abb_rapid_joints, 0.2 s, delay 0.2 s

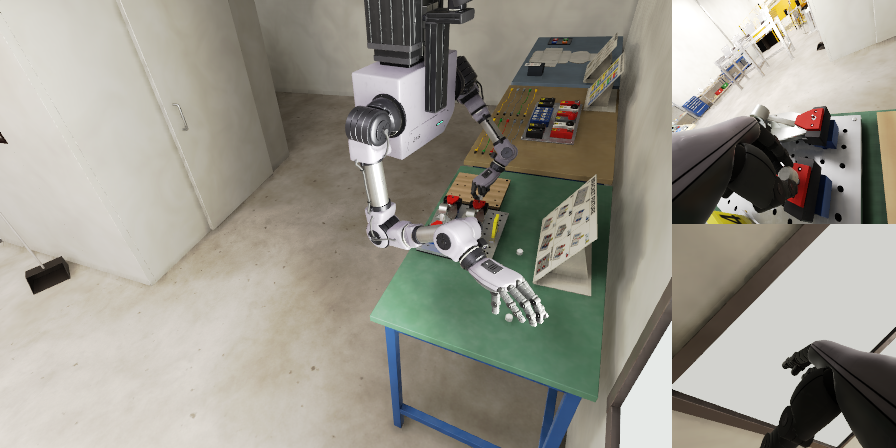R joints 0 0 120 -14 -52 5, 535 -313 405, 51 -19 -84, 85 -7 53, 96, tips 15 -12 123, 26 105 124, 5 106 125, -16 106 122, -40 102 103. L joints -48 55 98 86 -67 -132, 44 464 115, 0 0 -100, 50 87 0, 15, tips 15 -32 124, 22 -61 126, 5 -62 125, -12 -43 56, -28 -40 51. Torso joints 767. Base. Camera 728 -955 1152, -62 51 -60, 70 70 -13
T_ROB_R: MoveAbsJ [0.0,0.0,120.1,-14.2,-52.0,5.4], vmax, fine, tool0;
T_ROB_R: g_MoveTo 96.0;
T_ROB_R: Set_thumb [15.0,-12.1,123.1];
T_ROB_R: Set_index [25.9,105.4,124.4];
T_ROB_R: Set_middle [5.0,106.3,125.3];
T_ROB_R: Set_ring [-16.1,106.2,121.7];
T_ROB_R: Set_little [-39.7,102.0,103.2];
T_ROB_L: MoveAbsJ [-48.1,55.0,98.2,86.0,-67.0,-131.9], vmax, fine, tool0;
T_ROB_L: g_MoveTo 14.6;
T_ROB_L: Set_thumb [14.8,-32.0,124.2];
T_ROB_L: Set_index [21.7,-61.4,126.0];
T_ROB_L: Set_middle [5.0,-61.7,125.1];
T_ROB_L: Set_ring [-11.8,-43.4,55.6];
T_ROB_L: Set_little [-27.7,-40.1,51.0];
Set_torso [767.4];
Set_base [0.0,0.0,0.0];

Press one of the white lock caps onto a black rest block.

T_ROB_L: MoveAbsJ [-45.3,51.6,95.8,82.6,-69.5,-132.4], vmax, fine, tool0;
T_ROB_L: g_MoveTo 0.4;
T_ROB_L: Set_thumb [21.0,-70.0,105.1];
T_ROB_L: Set_index [19.7,-39.0,116.5];
T_ROB_L: Set_middle [5.0,-43.3,115.6];
T_ROB_L: Set_ring [-11.6,-42.8,55.8];
T_ROB_L: Set_little [-27.4,-39.8,51.2];
Set_base [0.0,-0.1,0.0];
